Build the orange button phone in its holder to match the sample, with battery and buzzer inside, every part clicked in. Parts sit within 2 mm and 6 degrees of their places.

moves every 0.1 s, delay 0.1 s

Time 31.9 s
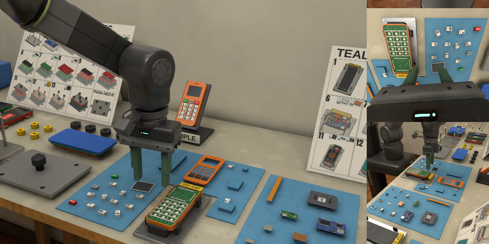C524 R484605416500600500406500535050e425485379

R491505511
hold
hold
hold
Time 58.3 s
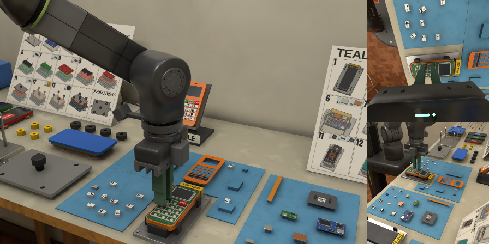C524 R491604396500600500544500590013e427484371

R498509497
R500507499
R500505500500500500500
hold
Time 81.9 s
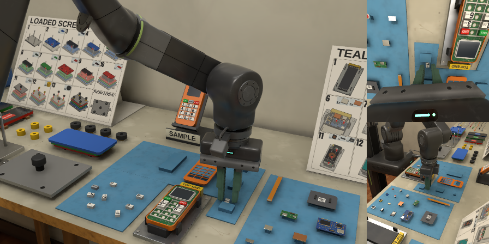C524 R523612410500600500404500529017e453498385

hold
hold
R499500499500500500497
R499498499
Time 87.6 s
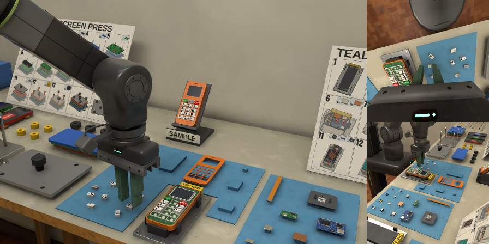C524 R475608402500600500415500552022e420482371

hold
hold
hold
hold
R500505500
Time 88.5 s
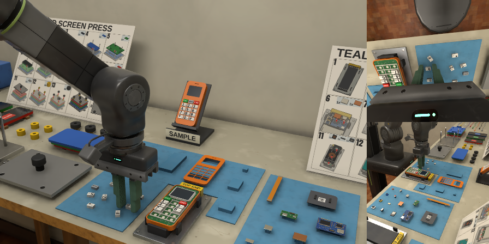C524 R474612402500600500411500545022e422483374

R500500500500500500489
hold
hold
hold
R499498500500500500493
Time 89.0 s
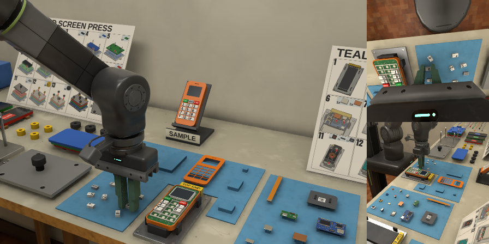C524 R474612402500600500411500545013e422483374

R499494500500500500493
R499494499500500500505
R507486495
R515482489
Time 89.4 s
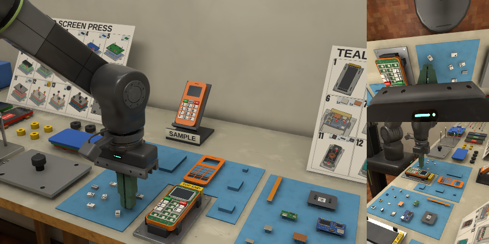C524 R475610402500600500411500545002e421483372

R523482483
R529484480
R531491478500499500500
R530498479
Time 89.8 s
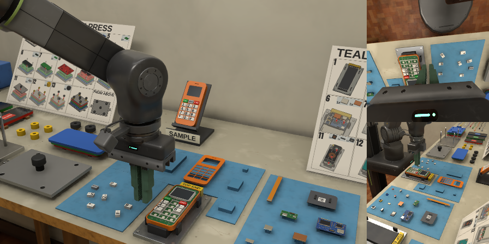C524 R486602394500600500410500544007e423482368

R525501482
R519501487
R510500493
hold
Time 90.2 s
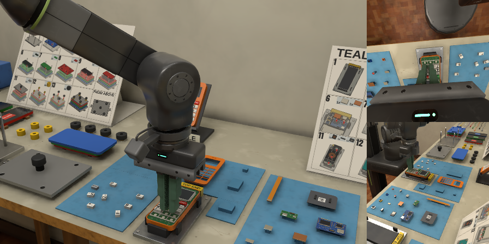C524 R496603388500600501410500544007e428484368

hold
hold
R491499505500500500515
R482499511
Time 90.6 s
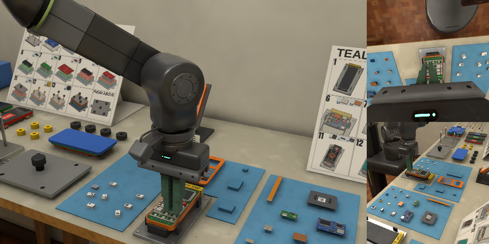C524 R496603387500600500410500544007e429484368

R474499517
R469500521
R466504522
R467509521
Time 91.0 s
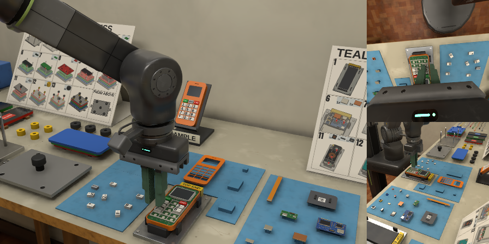C524 R486603394500600500410500544021e422482368

R473514518
R480516513
R489510507
hold
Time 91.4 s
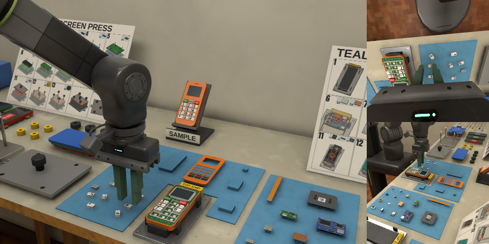C524 R474608402500600500410500544022e419482371

hold
hold
hold
R500506500
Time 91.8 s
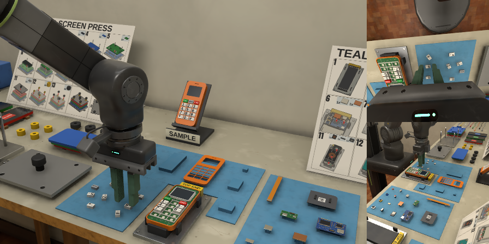C524 R474609403500600500410500544022e419482372

R500511500500501500500
R499509500
hold
hold
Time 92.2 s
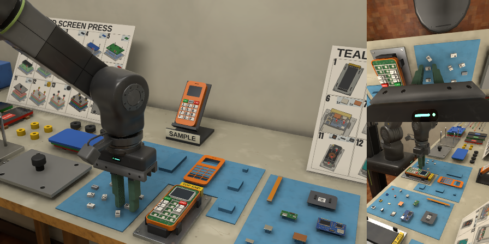C524 R474612403500600500411500545022e421483374

R500499499500500500489
hold
hold
R499500500
R499499500500500500493
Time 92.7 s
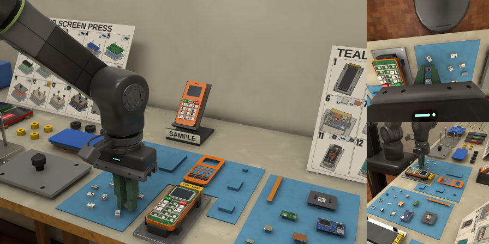C524 R474612403500600500411500545013e422483374

R499495500500500500493
R501490499500500499494
R507487494
R515485489
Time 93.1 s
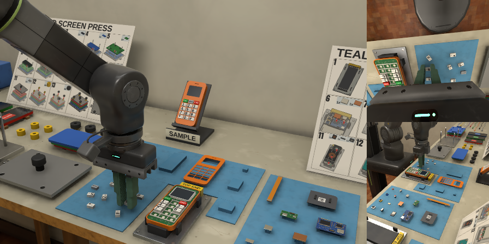C524 R474610403500600500410500545013e420482372

R524483484
R530483480
R532489478500499500500
R531495478
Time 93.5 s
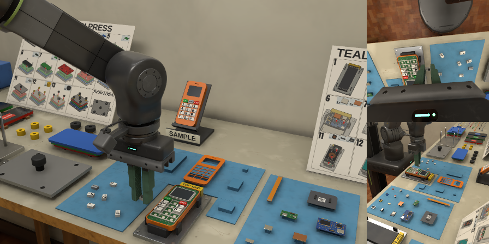C524 R484603396500600501410500545013e421482368

R526499481
R519502486
R510502493
hold
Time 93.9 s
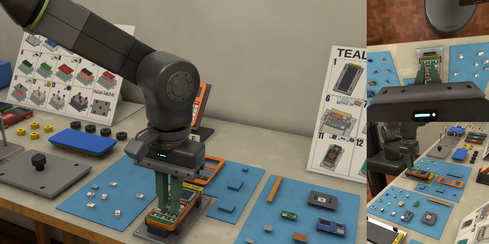C524 R495602388500600501410500544013e428483368

R499499500
hold
hold
R499502500
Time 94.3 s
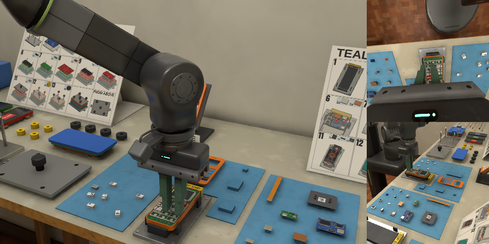C524 R496603387500600500410500544013e428484368

R499505500
R499509500
R499511500
R499508500
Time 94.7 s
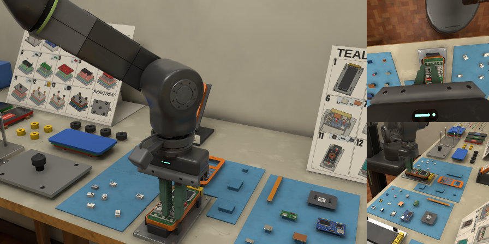C524 R496606387500600500410500544013e430484369

hold
hold
R498503500499500501514
R498501500499500501505
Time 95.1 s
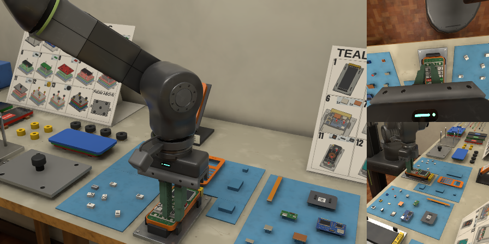C524 R496606387501600501410500544013e431484369

hold
R498501500500500500500
hold
R499500500
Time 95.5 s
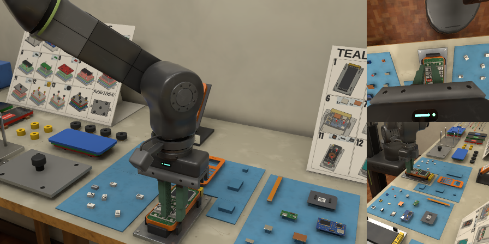C524 R496606387500600500410500544017e431484369

R499495500
R497489501
R488490504
R477495508500499500504
R466499512500498500500
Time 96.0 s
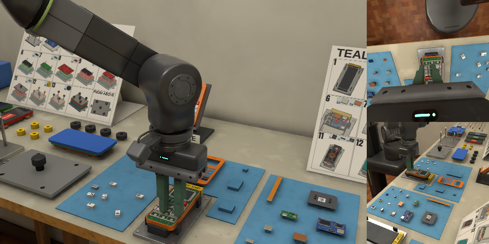C524 R494603388500600500410500544018e427483368

R458501515500498500500
R455504517500498500500
R454506517
R454508517501498500500
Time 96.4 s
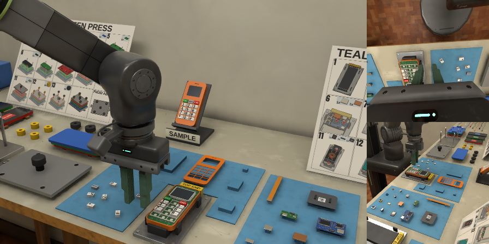C524 R477604395500600500409501541022e417481366

R456510516
R464510514500498501500
R473508511
R485504505
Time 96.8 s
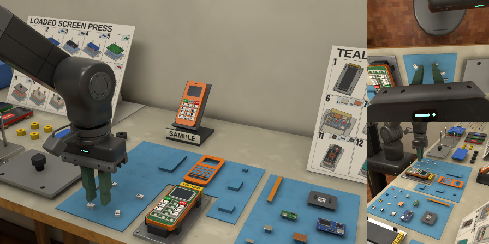C524 R459608401501600500408501539022e410480365

R495501501
hold
hold
hold
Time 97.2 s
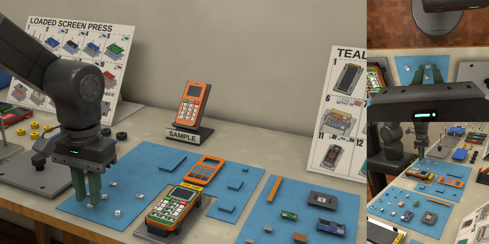C524 R455609403500600500408500538022e409480365

hold
R500500501
hold
R500500500
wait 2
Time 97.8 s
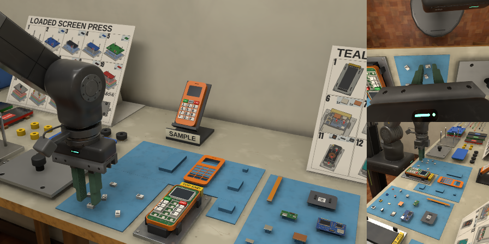C524 R456609403500600500408500538022e409480366

R500506500500499500500
R500511500500498500500
R500509500
hold
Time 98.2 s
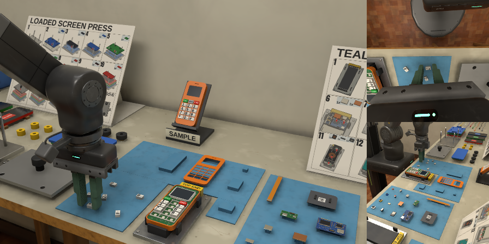C524 R456612403500600500407500537022e411480368

hold
R499500500500500500489
hold
hold
hold
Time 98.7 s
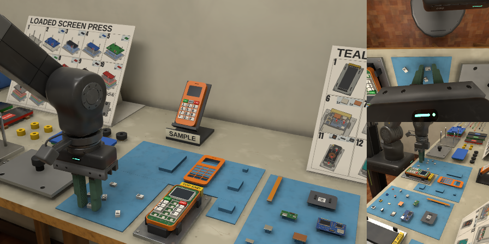C524 R456613403500600500407500537012e411480369

R500499499500500500494
R500495499
R502490499
R511488495500501500500
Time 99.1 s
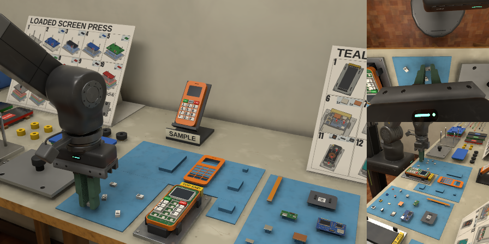C524 R456611403500600500407500537013e411480368

R522489490500502500500
R534488485500502499500
R543487481500503499500
R547488479500503500500
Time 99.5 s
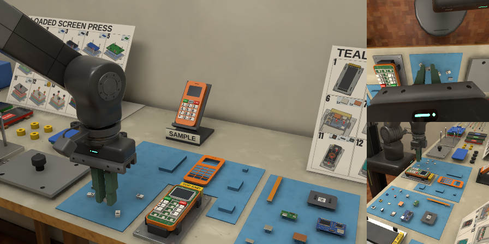C524 R470605397500600501408500540013e413480365

R546490479499503500500
R538495482499503499500
R528499487
R515500493500501499500
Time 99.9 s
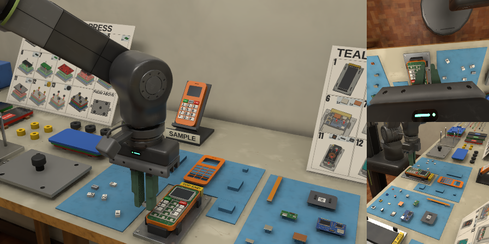C524 R485602390500600500410499543013e420481366

hold
R500500500
hold
hold
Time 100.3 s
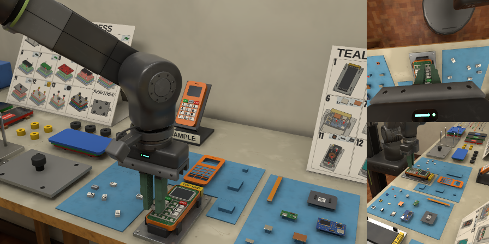C524 R488603388500600500410500544013e423482367

R499501500
R499504500
R500509500
R500512500
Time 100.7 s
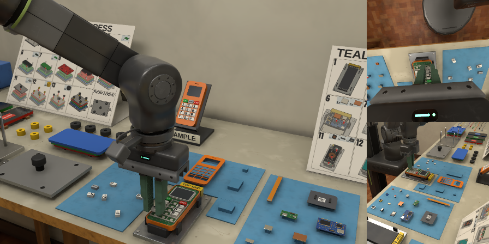C524 R488604388500600500410500544013e423482367

R499508500
hold
hold
R500503500499500500515
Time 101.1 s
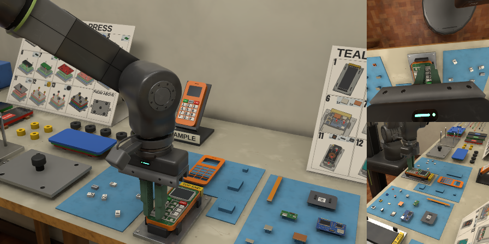C524 R488606389500600501410500544013e425483368

R500502500499500500505
R500501500
hold
hold
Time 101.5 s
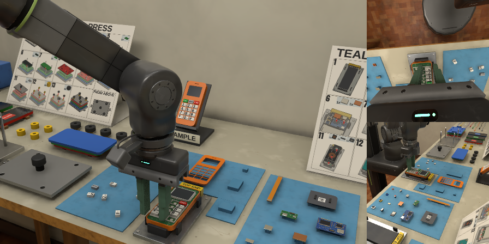C524 R488606389500600500410500544027e425483368

hold
hold
R499500500
R499495500
R499490500500498500500
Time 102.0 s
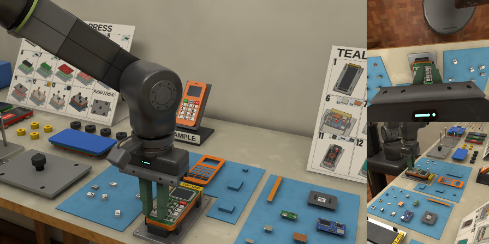C524 R488606389500600500410500544018e425483368

R496491501500489500500
R493496503500479500504
R490499505500467500500
R488500507500458500500
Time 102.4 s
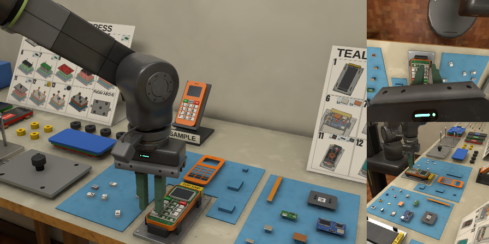C524 R486603390500600500402500522018e422482367

R487500507500455500500
R487500507500455500500
R487502507500455500500
R487504507500455500500
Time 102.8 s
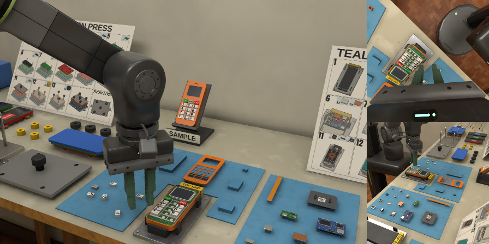C524 R481603393500600500410500456022e419481367

R487506507501455500500
R487507507501454500500
R487508507500454500500
R487508507500456500500
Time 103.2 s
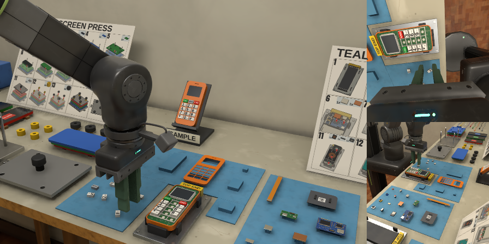C524 R475607396500600500468500405022e417481368

R489507505500464500500
R492504504500473500500
R496502502500485500500
hold
